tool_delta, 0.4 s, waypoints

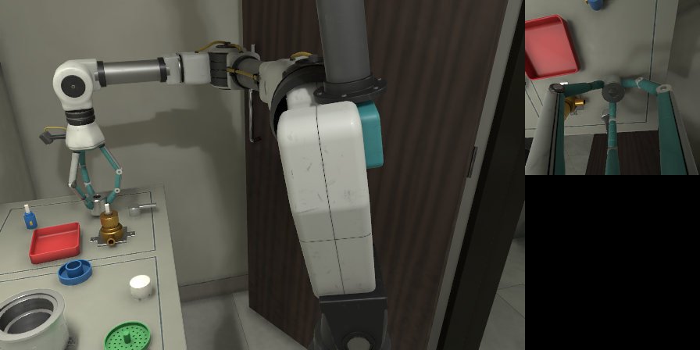R -406 508 901, 0 100 0, 33 0 95, 38, tips 0 -24 198, 23 13 199, -22 13 199. Base. Camera 548, 0 44 90, 100 0 0

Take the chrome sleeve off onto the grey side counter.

R500500511500501501485t500519494i473484490m526487490
